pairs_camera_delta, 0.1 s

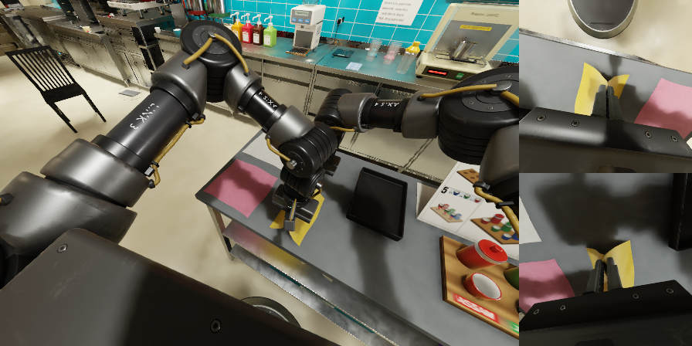R 194 23 653, 0 66 76, 85 40 -35, 8. L 92 142 549, 0 66 75, -85 -40 35, 2. Base. Head 20 49. Camera 593, 0 -66 -75

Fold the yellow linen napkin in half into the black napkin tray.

R: position x=+3 y=-14 z=-13 rotation rx=+0.5 ry=+0.4 rz=-0.3 grip=-3 | L: position x=+4 y=-14 z=-13 rotation rx=+0.5 ry=+0.8 rz=-0.7 grip=-2 | base forward=+0 left=+0 turn_left=+0.0
